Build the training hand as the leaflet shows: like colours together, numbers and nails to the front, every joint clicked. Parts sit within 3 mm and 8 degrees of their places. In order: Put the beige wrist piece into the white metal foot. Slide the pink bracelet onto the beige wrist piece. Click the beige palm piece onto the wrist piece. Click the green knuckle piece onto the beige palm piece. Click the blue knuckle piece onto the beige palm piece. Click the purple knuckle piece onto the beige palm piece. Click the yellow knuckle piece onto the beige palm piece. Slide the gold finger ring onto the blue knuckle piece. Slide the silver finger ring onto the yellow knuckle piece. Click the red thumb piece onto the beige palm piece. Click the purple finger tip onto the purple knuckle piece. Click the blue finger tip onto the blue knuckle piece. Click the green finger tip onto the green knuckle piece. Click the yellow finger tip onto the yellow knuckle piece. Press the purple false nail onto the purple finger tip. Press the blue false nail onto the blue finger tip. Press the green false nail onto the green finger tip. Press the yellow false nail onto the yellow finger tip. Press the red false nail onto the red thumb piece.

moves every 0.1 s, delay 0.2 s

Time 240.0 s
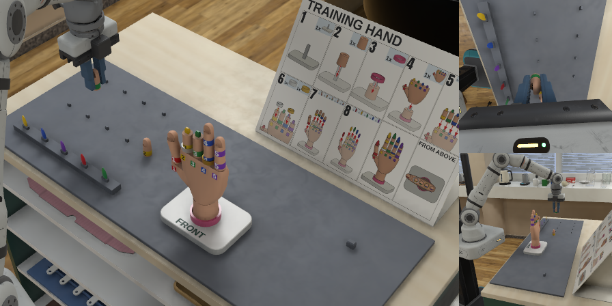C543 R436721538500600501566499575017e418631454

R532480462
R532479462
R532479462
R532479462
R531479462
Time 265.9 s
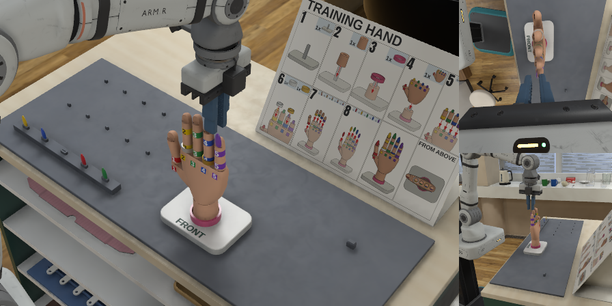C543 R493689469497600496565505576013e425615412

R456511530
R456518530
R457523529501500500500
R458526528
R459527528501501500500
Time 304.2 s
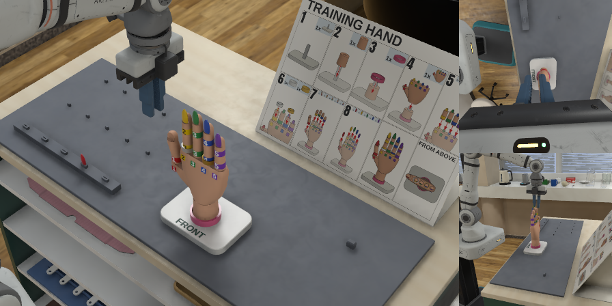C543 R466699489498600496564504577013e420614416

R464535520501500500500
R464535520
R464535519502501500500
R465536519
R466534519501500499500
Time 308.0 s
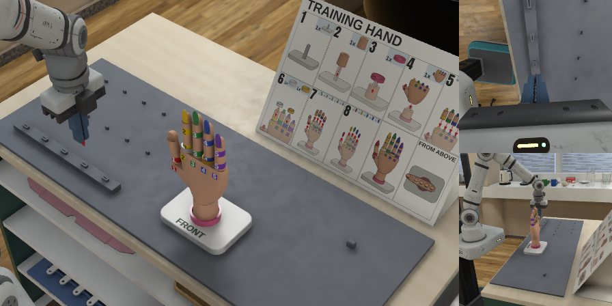C543 R431728508501600501565499576002e415619432

R540470481
R542474479
R543476478
R543478478499500500500
R543482479
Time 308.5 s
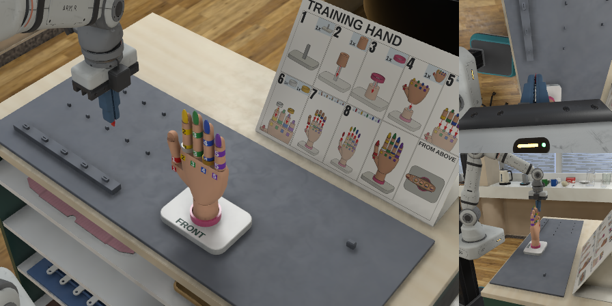C543 R450710499499600500565500576002e417615420

R542487480
R534493484499500499500
R523497488
R511500495
R503500499
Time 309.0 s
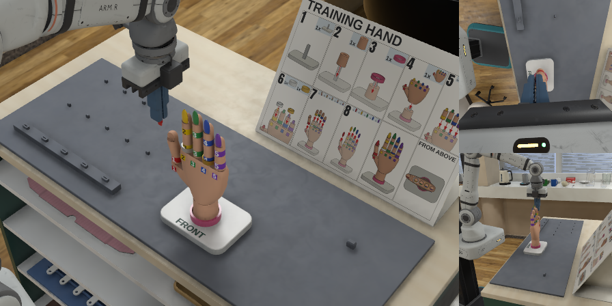C543 R472701487499600499565501576002e422615416

R500500500
hold
R500501500
R500507500
R499512499
R500514499
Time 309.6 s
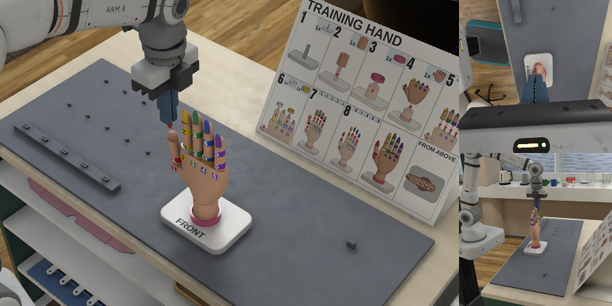C543 R474701486500600499565501576002e422615416

R500512500
R500510501
R500509500
R500506500
hold
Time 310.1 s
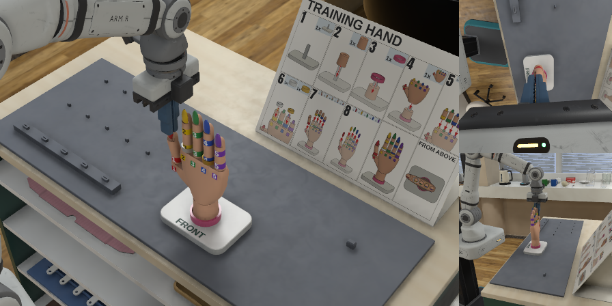C543 R474708486500600499565501576002e423615418

hold
R500502500500500501510
R500502500500500501507
hold
hold
hold
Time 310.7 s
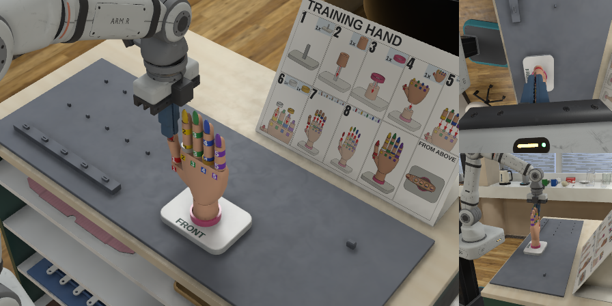C543 R474709486499600499565501576008e423615418

hold
R501501501499500501500
R501498501497500502500
R501497501497500502500
hold
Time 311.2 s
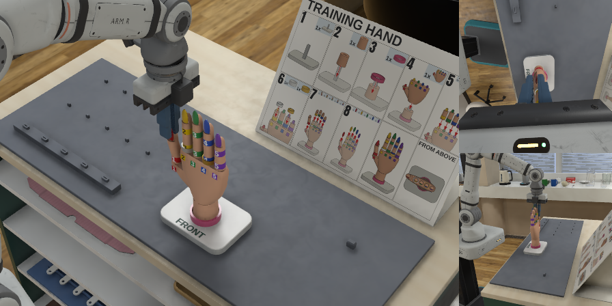C543 R474709486499600498565502576008e424616419

hold
hold
R500500500500500500492
hold
hold
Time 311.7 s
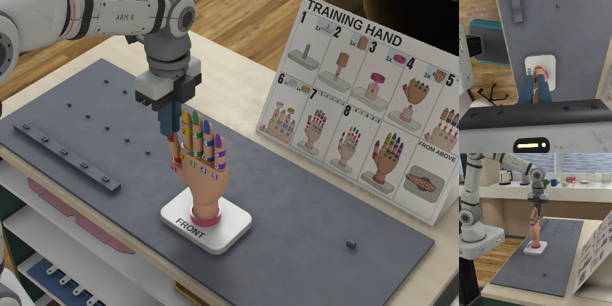C543 R474708486497600496565505576008e425616420

hold
R500501500
R500504500
R500506500
R500509500
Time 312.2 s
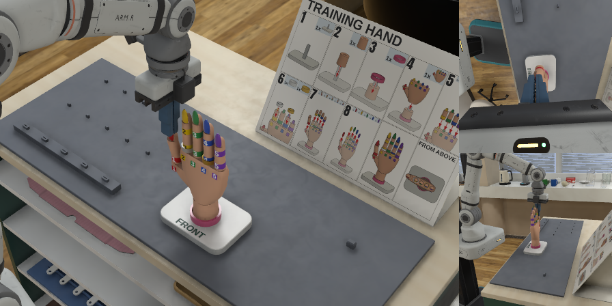C543 R474708486497600496565505576002e425616420

R500510500
hold
hold
R500504500
R500500500
R500499500500500500500
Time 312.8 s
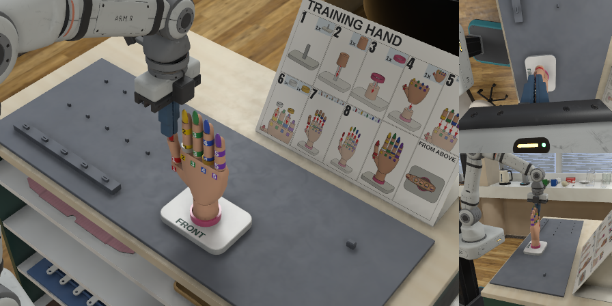C543 R474708486497600496565505576002e425616420

hold
hold
R500500500500500500511
R500501501
hold
hold
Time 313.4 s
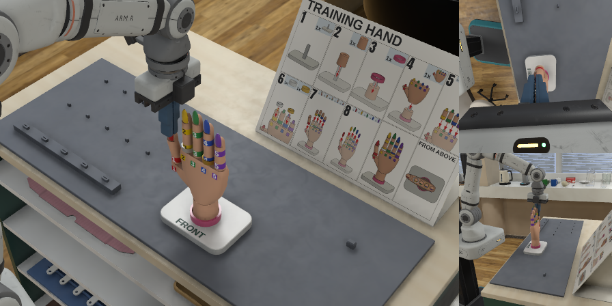C543 R474708486497600496565505576002e425616420

hold
R500500499
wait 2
R500489500
R499476501500500500509
R496462503
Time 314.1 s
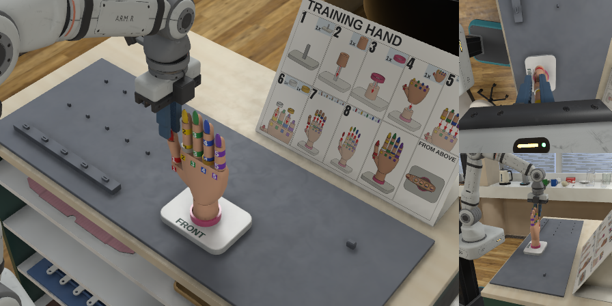C543 R474708486497600496565505576013e424616419

R492453506500500500536
R486451512
R481453517500500500535
R477458521
R475464522
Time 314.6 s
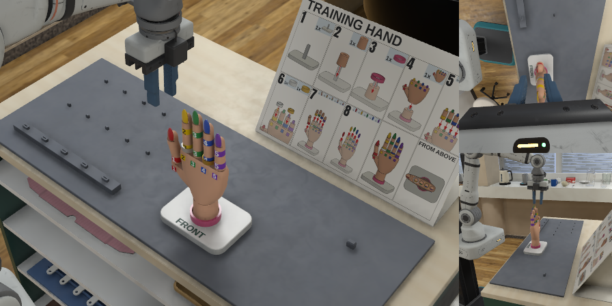C543 R469686490497600496565505576039e420615416

R478473518
R484482513
R492491507
hold
hold
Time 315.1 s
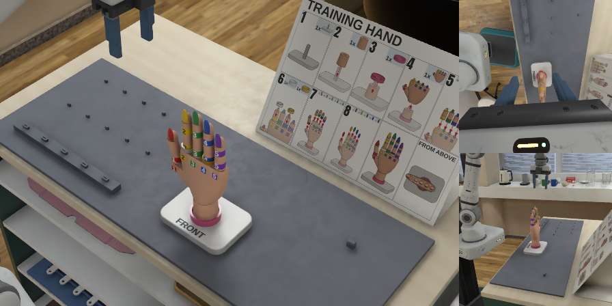C543 R459671499498600496565505576060e419615419

hold
hold
hold
hold
hold
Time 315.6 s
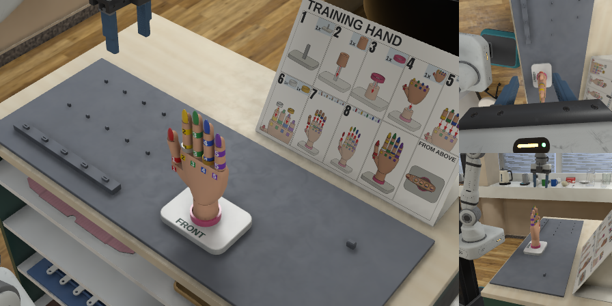C543 R459670499497600496565505576060e419615419

hold
hold
hold
hold
hold
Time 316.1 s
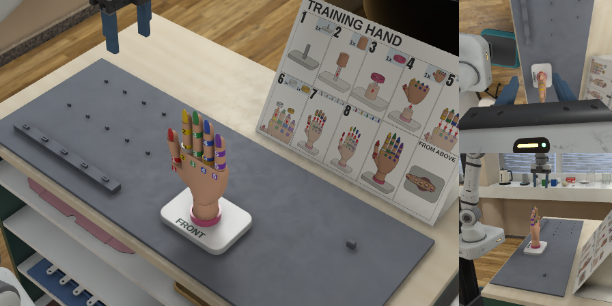C543 R459670499497600496565505576060e419615419

done
